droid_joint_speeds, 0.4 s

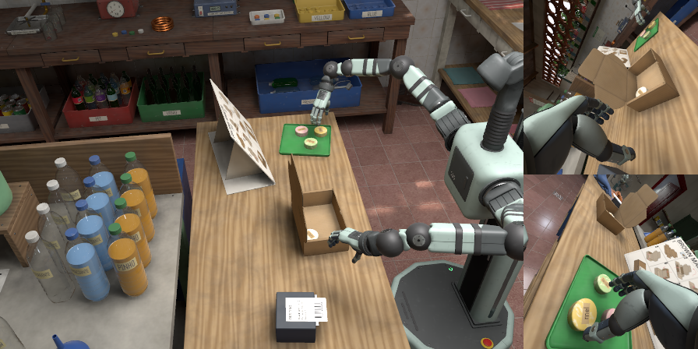R joints 142 56 -10 57 -15 -71 -87, 477 -537 909, 1 0 -100, 60 80 1, 74, tips 12 -4 104, 18 82 105, 3 83 105, -11 83 103. L joints 144 52 33 93 18 -35 -83, 562 246 993, 20 -15 -97, -55 80 -24, 61, tips 12 -2 105, 18 -76 105, 3 -76 105, -11 -76 102. Torso joints 618. Base. Camera 831 1120 2069, -4 -75 -65, -99 9 -5

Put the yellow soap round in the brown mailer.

[-0.36, 0.09, 0.14, 0.02, -0.09, 0.23, -0.08, 0.08, 0.000, 0.000, 0.000, 0.000, 0.000, 0.000, 0.000, 0.000, 0.000, 0.000, 0.000, 0.000, 0.00, 0.00, 0.00, 0.00, 0.00, 0.00, 0.00, 0.24, 0.000, 0.000, 0.000, 0.000, 0.000, 0.000, 0.000, 0.000, 0.000, 0.000, 0.000, 0.000, 0.000, 0.000, 0.000, 0.000]
